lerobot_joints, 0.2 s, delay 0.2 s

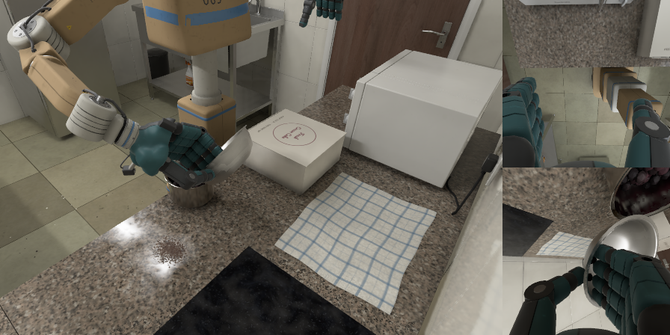R joints -6 63 86 -64 59 26, 476 -449 195, 51 63 -59, -69 71 17, 8, tips 0 -12 178, 43 22 183, 14 22 183, -14 22 183, -43 22 183. L joints 14 98 142 -74 91 -34, 281 336 385, 0 0 -100, 0 -100 0, 156, tips 0 97 180, 43 -93 183, 14 -93 183, -14 -93 183, -43 -93 183. Torso joints 693. Camera 936 -856 671, -49 62 -61, 77 64 3
{"right_j1.pos": -6.4, "right_j2.pos": 62.7, "right_j3.pos": 85.9, "right_j4.pos": -64.1, "right_j5.pos": 58.6, "right_j6.pos": 25.9, "right_grip.pos": 5, "right_thumb_x.pos": 0.0, "right_thumb_y.pos": -12.1, "right_thumb_z.pos": 178.3, "right_index_x.pos": 42.7, "right_index_y.pos": 22.2, "right_index_z.pos": 183.2, "right_middle_x.pos": 14.2, "right_middle_y.pos": 22.1, "right_middle_z.pos": 183.2, "right_ring_x.pos": -14.2, "right_ring_y.pos": 22.1, "right_ring_z.pos": 183.2, "right_little_x.pos": -42.7, "right_little_y.pos": 22.3, "right_little_z.pos": 183.2, "left_j1.pos": 13.8, "left_j2.pos": 98.3, "left_j3.pos": 142.4, "left_j4.pos": -74.4, "left_j5.pos": 91.2, "left_j6.pos": -34.3, "left_grip.pos": 100, "left_thumb_x.pos": 0.0, "left_thumb_y.pos": 96.6, "left_thumb_z.pos": 180.2, "left_index_x.pos": 42.7, "left_index_y.pos": -93.4, "left_index_z.pos": 183.4, "left_middle_x.pos": 14.2, "left_middle_y.pos": -93.4, "left_middle_z.pos": 183.4, "left_ring_x.pos": -14.2, "left_ring_y.pos": -93.4, "left_ring_z.pos": 183.4, "left_little_x.pos": -42.7, "left_little_y.pos": -93.4, "left_little_z.pos": 183.4, "t1.pos": 693.4}

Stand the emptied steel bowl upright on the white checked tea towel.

{"right_j1.pos": 2.3, "right_j2.pos": 57.0, "right_j3.pos": 82.3, "right_j4.pos": -80.0, "right_j5.pos": 67.7, "right_j6.pos": 49.1, "right_grip.pos": 0, "right_thumb_x.pos": 0.0, "right_thumb_y.pos": 10.5, "right_thumb_z.pos": 166.6, "right_index_x.pos": 42.7, "right_index_y.pos": 11.8, "right_index_z.pos": 179.6, "right_middle_x.pos": 14.2, "right_middle_y.pos": 12.3, "right_middle_z.pos": 180.0, "right_ring_x.pos": -14.2, "right_ring_y.pos": 12.3, "right_ring_z.pos": 180.0, "right_little_x.pos": -42.7, "right_little_y.pos": 11.9, "right_little_z.pos": 179.6, "left_j1.pos": 13.7, "left_j2.pos": 98.5, "left_j3.pos": 142.4, "left_j4.pos": -74.3, "left_j5.pos": 91.0, "left_j6.pos": -34.4, "left_grip.pos": 100, "left_thumb_x.pos": 0.0, "left_thumb_y.pos": 96.6, "left_thumb_z.pos": 180.2, "left_index_x.pos": 42.7, "left_index_y.pos": -93.4, "left_index_z.pos": 183.4, "left_middle_x.pos": 14.2, "left_middle_y.pos": -93.4, "left_middle_z.pos": 183.4, "left_ring_x.pos": -14.2, "left_ring_y.pos": -93.4, "left_ring_z.pos": 183.4, "left_little_x.pos": -42.7, "left_little_y.pos": -93.4, "left_little_z.pos": 183.4, "t1.pos": 693.5}
